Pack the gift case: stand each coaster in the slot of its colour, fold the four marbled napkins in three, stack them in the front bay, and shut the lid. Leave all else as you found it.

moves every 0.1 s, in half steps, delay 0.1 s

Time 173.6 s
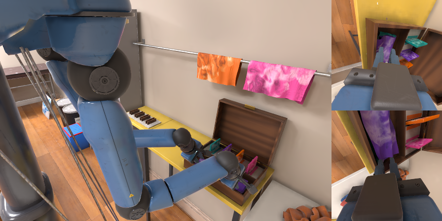C526 R576652396542582539559443557019e478612341 L542653432542582539559442556020e438606419

R491480492 L489480491
R496492495 L496490495
R499498498
L500500500
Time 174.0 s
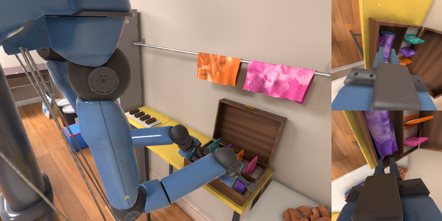C526 R574648394542582539559443557019e476612340 L539648430542582539559442556020e436606418

hold
R500498500500500500503 L498498501500500500503
R498492504 L498492504
R495484510502500499510 L495486510502502499509
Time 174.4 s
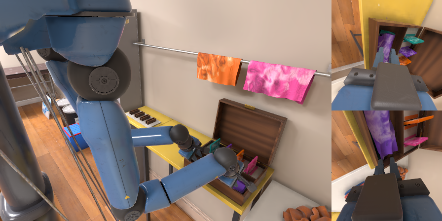C526 R574648394542582539559443557019e476612340 L539648430542582539559442556020e436606418

R490476516503500497500 L492476515503506497500
R487468522505500496511 L487466522503508495515
R483456533506500492500 L484456530505512490500
R479448540509500489504 L480450538508514488505
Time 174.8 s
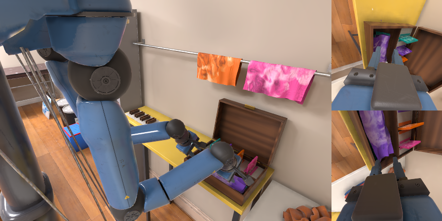C526 R572642398544580541558440555036e475612340 L537642434547579539560439552035e432608419

R475444548512498487500 L480444544509516487500
R474444552514496485500 L477442547511520482500
R470444555518496484500 L477444549511522480500
R470446555520498483500 L477446549513522478500
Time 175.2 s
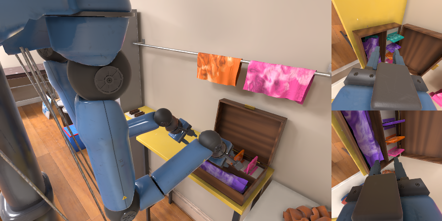C526 R566629409551571549550429550040e472612339 L532629444561570537559429539040e422611422

R470448555517498483500 L475448548513520478500
R470448555518496481500 L477450547512520477500
R474450552520496480500 L480450544513518475500
R477454547521496482500 L480452538513514475500
